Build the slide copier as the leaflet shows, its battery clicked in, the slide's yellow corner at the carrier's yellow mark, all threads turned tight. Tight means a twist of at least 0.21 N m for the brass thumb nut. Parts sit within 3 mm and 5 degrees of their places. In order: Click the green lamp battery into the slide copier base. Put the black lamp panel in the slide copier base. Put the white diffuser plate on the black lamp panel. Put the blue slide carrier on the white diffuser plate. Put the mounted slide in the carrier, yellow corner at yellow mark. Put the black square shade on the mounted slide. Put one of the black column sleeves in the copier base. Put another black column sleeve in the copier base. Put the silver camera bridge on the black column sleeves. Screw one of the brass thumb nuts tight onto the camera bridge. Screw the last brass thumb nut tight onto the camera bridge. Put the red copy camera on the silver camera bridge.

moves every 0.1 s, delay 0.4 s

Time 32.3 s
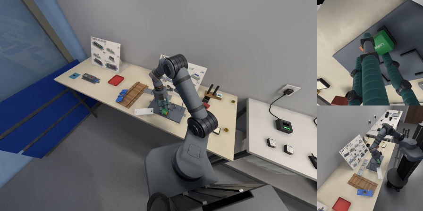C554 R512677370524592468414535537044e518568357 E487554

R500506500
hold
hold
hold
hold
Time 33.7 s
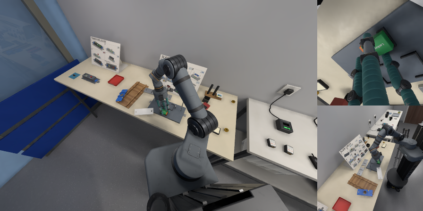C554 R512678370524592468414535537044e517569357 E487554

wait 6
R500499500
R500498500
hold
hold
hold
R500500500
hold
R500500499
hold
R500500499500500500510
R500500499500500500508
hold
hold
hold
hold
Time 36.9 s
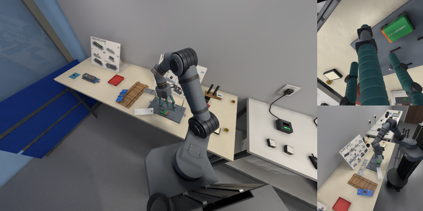C554 R522664358527591469416538538081e527554343 E487554

R560503480501501495500e532497486
R561504486501502495500
R563504491501501495500
R562504496501501495500
R561504499501501495500
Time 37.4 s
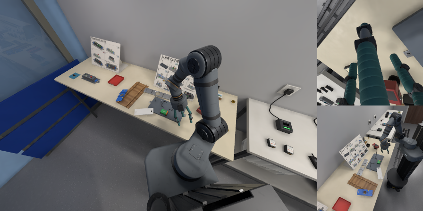C554 R550665339534589471420544541081e543549332 E487554

R557504501501501495500
R551503502502501496500
R538502503502500497500
R524501502501499497500
R511501502
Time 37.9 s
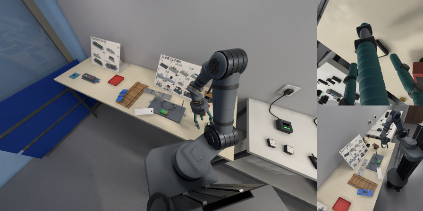C554 R584668335540587471425549544081e561550331 E487554

hold
hold
hold
R504509499
R507519498
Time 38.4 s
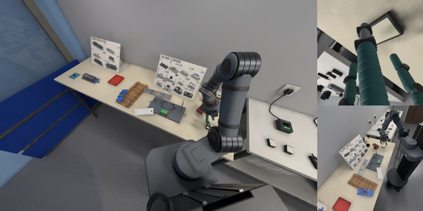C554 R599669336543586472427551545081e568552331 E487554

R509522497500501500500
R508521496e507517508
R506517496501500500500e506514502
R504511498e504509501
R502507499
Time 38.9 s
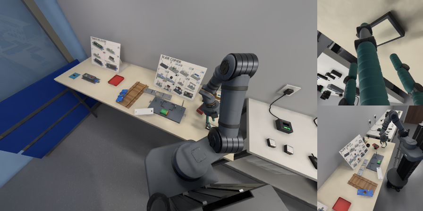C554 R601674335544586472427552545081e569556336 E487554

R501505500
hold
hold
hold
R501500499500500500475
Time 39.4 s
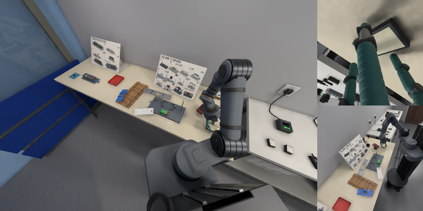C554 R604682334544586472428552546081e571562337 E487554

hold
hold
hold
hold
hold
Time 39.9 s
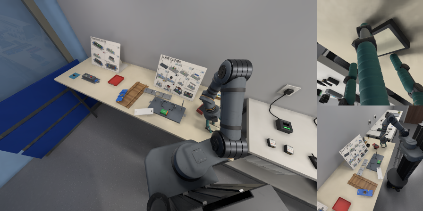C554 R604682334544586473428551546079e572562337 E487554

hold
hold
hold
hold
hold
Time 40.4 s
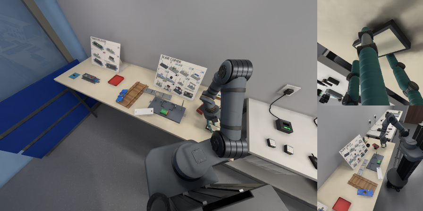C554 R604682334543586473428551546065e572562337 E487554

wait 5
R500490500
R500478500
R498465500501502500500
R496454502502504500500
R492447504504508500500
R486445508507513500500
R478448513511520500500
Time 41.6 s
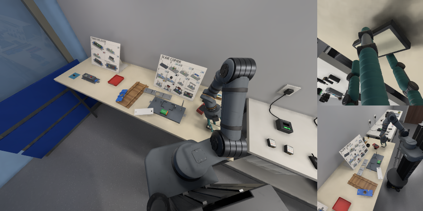C554 R604675334543586473428551547065e571554331 E487554

R472452517514526502500
R466461521516532503500
R461470524517537504500
R458479526516539506500
R458485526515540507500
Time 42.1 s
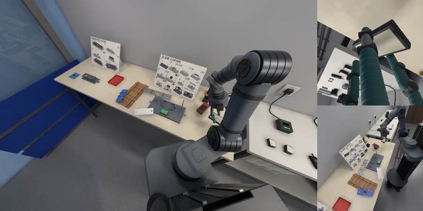C554 R596646339536591478442540571065e567540309 E487554

R459491526513541508500e499500502
R459496526512541509500
R459499526510541511500
R458500527508541512500
R458500527506541513500
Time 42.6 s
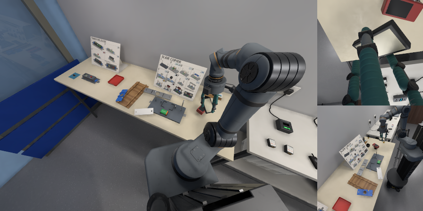C554 R574632352514598489504511599065e565539305 E487554

R458501526504541514500
R458504526502541515500
R458508526501541516500
R458513526498540517500
R459518526496539518500
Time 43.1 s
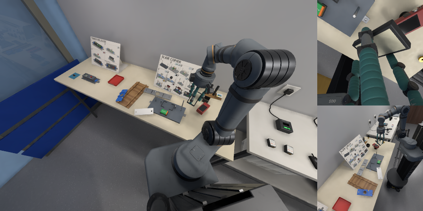C554 R552632367489599502572507569065e562539310 E487554

R459527525495537518500
R462536523494534518500
R470545519494527516500
R479551515495520512500
R490551509498513507500e501530533
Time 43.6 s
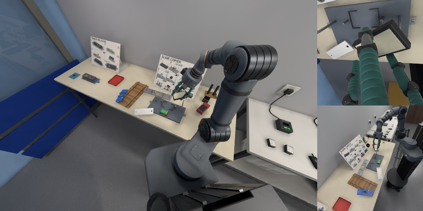C554 R528639381465592515593536501065e558541321 E487554

R497547503499507503500e503531522
R500534499500503501500e501525515
R501522499
R500512500
hold
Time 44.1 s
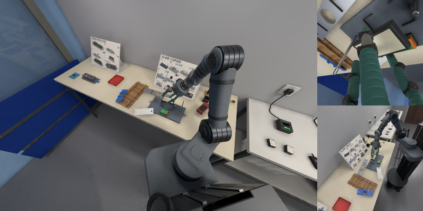C554 R516665389452585523576553463065e557555340 E487554

hold
hold
hold
hold
hold
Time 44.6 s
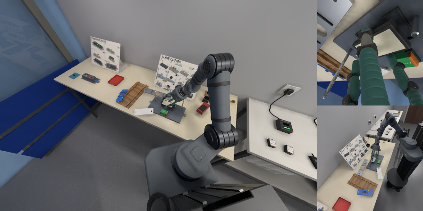C554 R516673389453585524576553461065e556559343 E487554

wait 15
R501501500
R502502500
R503504500
R503504499
R502504500
R500505500
R500506500
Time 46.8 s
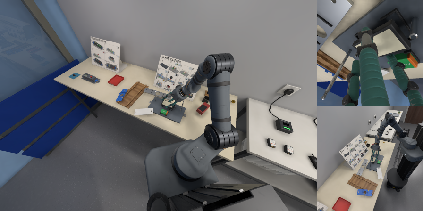C554 R517675389453585523576553461065e557560344 E487554

R500505500
R501505500
R501498500
R500496500
hold
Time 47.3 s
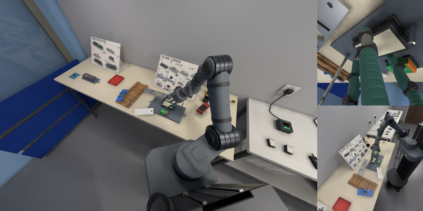C554 R517677389453585523576552461065e557562345 E487554

hold
hold
hold
hold
R500499499500500500510
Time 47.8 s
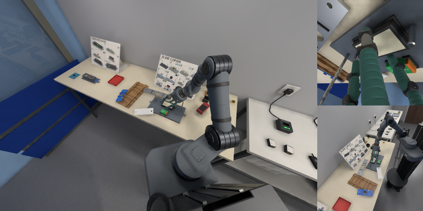C554 R517677389453585523576553461065e557562345 E487554

hold
hold
R501500500
hold
hold
hold
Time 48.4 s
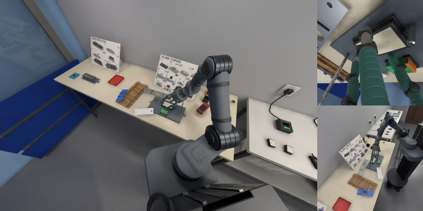C554 R517677389453585523576553461075e557561345 E487554

R504491498
R506480496500500500508
R503472493500499500500
R494471491501497499500
R471483489502492498500
R449496486502487498500
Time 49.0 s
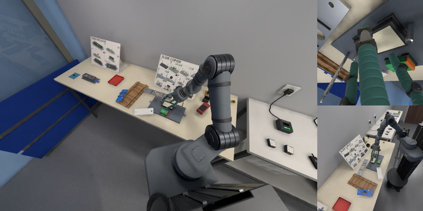C554 R519673388453585524576553461075e558558342 E487554

R440504485503485498500
R440506485503485498500
R441505483503485498500
R442505484504486498500
R447505486504487499500
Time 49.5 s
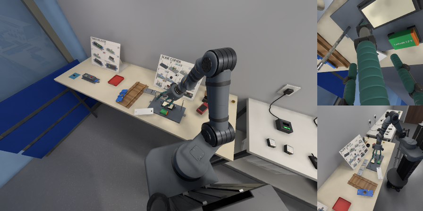C554 R501665382452586519583551477083e548552337 E487554

R454504488503488500500
R468503491502492500500
R480501495501495500500
R490500498
hold
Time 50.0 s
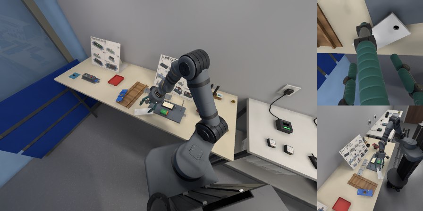C554 R470669374451587511587549503083e528555339 E487554

hold
hold
R497508500501499501500
R493517500
R492520501
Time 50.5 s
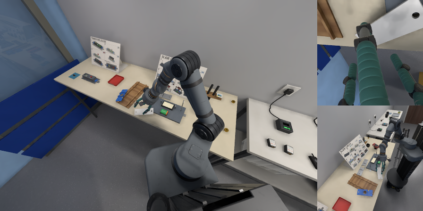C554 R465669372451586510587549507083e523556340 E487554

R492519502500500501500
R494515501
R497510500
R498506500
R499504501
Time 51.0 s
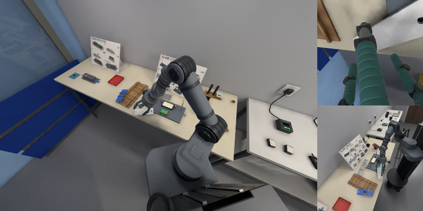C554 R461677373450586510587549508083e521564342 E487554

R499502501
hold
hold
R499501500500500500475
R498501500
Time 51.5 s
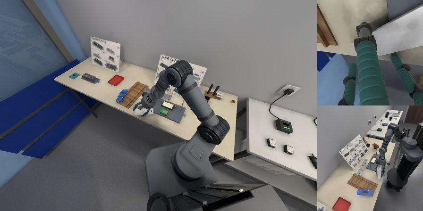C554 R460681373450586510586550508083e520567343 E487554

R498500501
R499500501
hold
hold
hold
hold
